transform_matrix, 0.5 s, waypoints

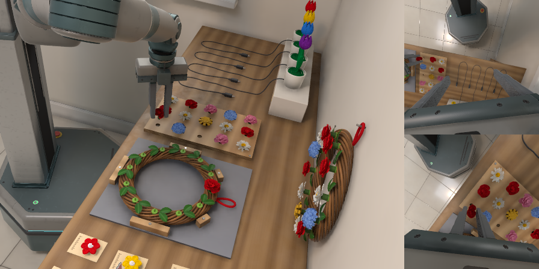R 373 -334 56, 1 0 -100, 98 18 1, 26. L 442 -10 313, 0 0 -100, 0 100 0, 128. Camera 346 -1194 728, 14 75 -65, 99 -8 12
right matrix: -0.175 0.985 0.007 0.373 0.985 0.175 -0.003 -0.334 -0.005 0.007 -1.000 0.056; gripper: 0.026
left matrix: -1.000 0.000 -0.003 0.442 0.000 1.000 0.001 -0.010 0.003 0.001 -1.000 0.313; gripper: 0.128

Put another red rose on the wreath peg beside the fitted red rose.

right matrix: -0.175 0.985 0.001 0.407 0.985 0.175 -0.005 -0.446 -0.005 0.000 -1.000 0.092; gripper: 0.024
left matrix: -1.000 -0.001 -0.003 0.441 -0.001 1.000 0.002 -0.011 0.003 0.002 -1.000 0.313
